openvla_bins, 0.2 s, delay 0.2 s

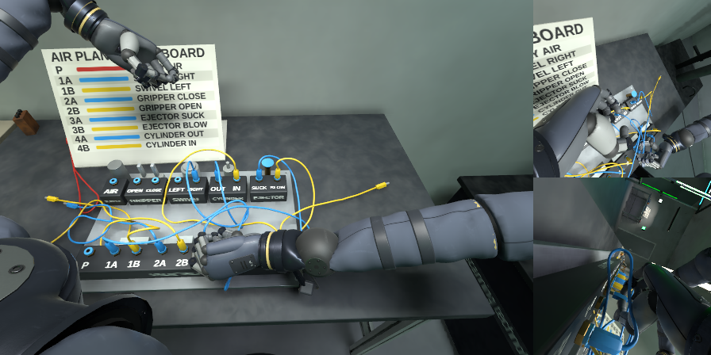R -119 117 495, -63 -31 71, -74 51 -44, 1, tips 17 35 106, 18 57 109, 6 45 63, -10 43 56, -22 41 51. L -190 -177 484, 59 80 -11, -38 16 -91, 13, tips 17 -27 107, 17 -67 107, 7 -43 74, -10 -40 66, -21 -39 60. Base. Head 26 49. Camera 524, 0 -66 -75

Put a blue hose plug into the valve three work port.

129 131 132 122 133 124 0 128 130 127 128 127 127 128 128 128 128 128 128 128 128 128 128 128 128 128 128 128 36 128 128 128 128 128 128 128 128 128 128 128 128 128 128 128 128 128 128 128 128
